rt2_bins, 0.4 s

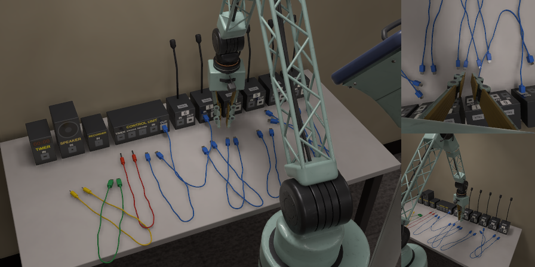R -8 -636 83, 0 -2 -100, 96 -30 1, 21. Base. Camera 625 729 1317, -28 -70 -65, -93 37 0

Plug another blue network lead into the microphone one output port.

0 122 140 127 129 128 116 225 128 128 128
